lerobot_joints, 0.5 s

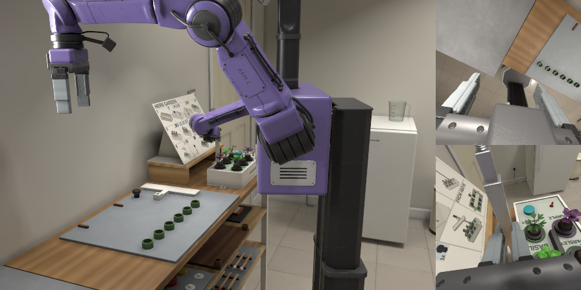R joints 93 100 65 95 -114 -112 -28, 300 -757 181, -27 -83 -49, -95 31 0, 15. L joints 154 13 22 69 15 -110 51, 543 221 484, 0 0 -100, 0 -100 0, 94. Torso joints 822. Base. Camera 153 1105 613, 7 -97 -24, -100 -7 -1
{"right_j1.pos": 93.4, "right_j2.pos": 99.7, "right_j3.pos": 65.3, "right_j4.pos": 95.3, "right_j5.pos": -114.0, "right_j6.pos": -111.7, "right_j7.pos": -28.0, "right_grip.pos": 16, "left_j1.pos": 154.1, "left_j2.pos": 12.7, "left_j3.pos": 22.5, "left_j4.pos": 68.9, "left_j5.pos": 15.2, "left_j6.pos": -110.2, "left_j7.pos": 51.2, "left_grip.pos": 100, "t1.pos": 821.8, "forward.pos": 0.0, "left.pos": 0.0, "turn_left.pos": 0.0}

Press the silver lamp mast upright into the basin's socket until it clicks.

{"right_j1.pos": 93.4, "right_j2.pos": 99.0, "right_j3.pos": 64.8, "right_j4.pos": 93.9, "right_j5.pos": -113.9, "right_j6.pos": -110.3, "right_j7.pos": -29.0, "right_grip.pos": 0, "left_j1.pos": 153.6, "left_j2.pos": 12.0, "left_j3.pos": 22.7, "left_j4.pos": 67.9, "left_j5.pos": 15.7, "left_j6.pos": -110.8, "left_j7.pos": 51.7, "left_grip.pos": 100, "t1.pos": 820.8, "forward.pos": 0.0, "left.pos": 0.0, "turn_left.pos": 0.0}
